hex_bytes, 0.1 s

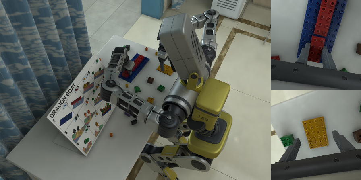R 178 1225 1144, 11 99 -7, -53 0 -85, 85. L -54 1242 1102, 14 96 24, 86 0 -51, 31. Base. Camera 1274, 0 79 61, 100 0 0

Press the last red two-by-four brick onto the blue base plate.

8008008008008008003978068078107F780C806D02800800800
